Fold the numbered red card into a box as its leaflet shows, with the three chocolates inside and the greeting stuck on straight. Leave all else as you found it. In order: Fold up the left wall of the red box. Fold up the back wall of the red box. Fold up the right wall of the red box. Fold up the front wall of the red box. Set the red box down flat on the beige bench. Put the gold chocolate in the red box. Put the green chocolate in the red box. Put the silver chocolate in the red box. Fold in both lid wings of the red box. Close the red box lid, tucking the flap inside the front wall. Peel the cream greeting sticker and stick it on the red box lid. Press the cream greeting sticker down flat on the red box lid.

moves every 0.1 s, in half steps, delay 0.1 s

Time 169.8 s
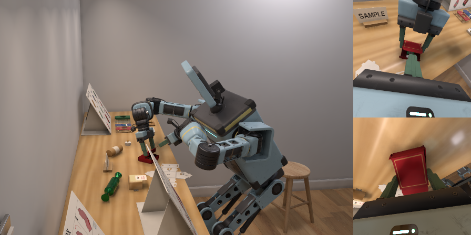C516 R466692715521597488545501589072e464644798 L477676707430562536546500589000e531651613

R502510499508500517500 L459510520e479502522
R502504499503500507500 L476522512
R500502500 L493534503
R500502500500500500500 L502534499
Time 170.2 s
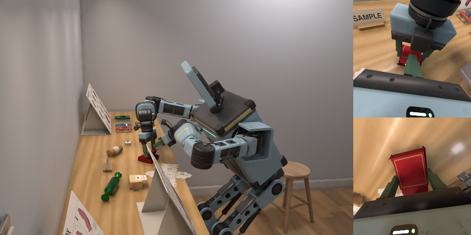C516 R466693715514599492545501589072e464642796 L471679710430562536546500589000e528652616

L506530498
L506526498
R500500500 L506528498
L503528497e503514497
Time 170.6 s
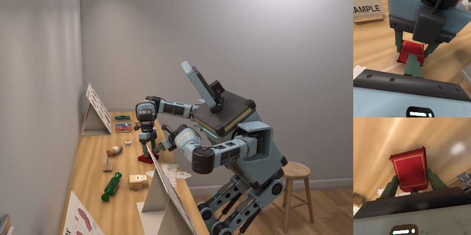C516 R466694715513599492545501589072e464642796 L472686710430561536546500589000e529658615

L502528499e501512502
L497520503
L493510503
L491506505
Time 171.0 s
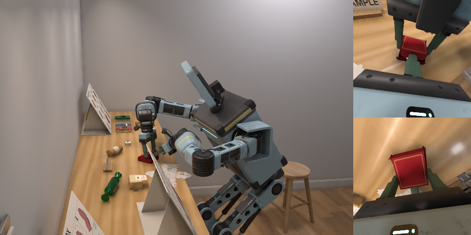C516 R466694715513599492545501589072e464643796 L472690710430562536546500589000e529660615

L491504505
R502502499503500503500 L495506504
R502504499505500509500 L500506500
R502506499506500513500 L502508499
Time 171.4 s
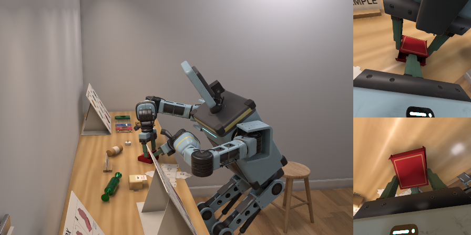C516 R466694715511599493545501589072e464642795 L471692711430562536546500589000e528661616

R500508500507500515500 L503508497
R500508500507500512500 L503506497
R502506499507500512500 L503506497
R502506499506502511500 L503506497
